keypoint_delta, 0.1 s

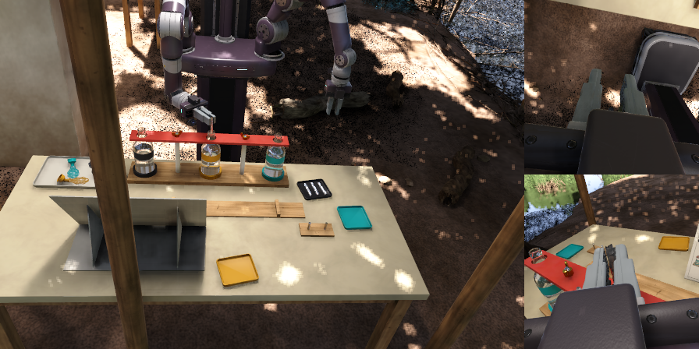R -107 813 1315, 70 0 -72, -72 1 -70, 11. L 367 827 1483, 0 100 0, -100 0 -6, 24. Base. Camera 1071, 6 62 78, 100 -10 0

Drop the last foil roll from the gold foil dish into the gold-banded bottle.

R499516500497501497503501503 B500500500
